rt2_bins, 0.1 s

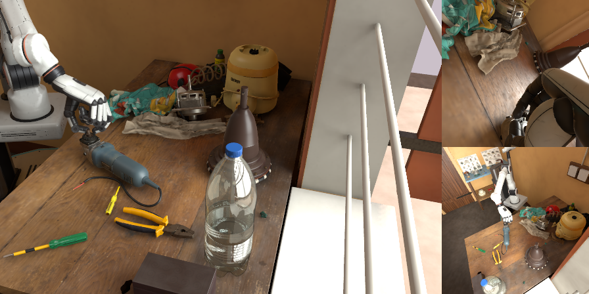R 375 -487 825, -1 -29 -96, 100 -1 -1, 0, tips 24 53 155, 26 80 157, 9 61 99, -13 57 87, -30 57 77. Base. Camera 589 -1586 1511, 14 81 -56, 99 -15 3

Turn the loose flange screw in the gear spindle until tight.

0 128 128 128 128 128 147 255 128 128 128 128 128 128 128 127 129 128 129 129 128 128 129 128 128 128
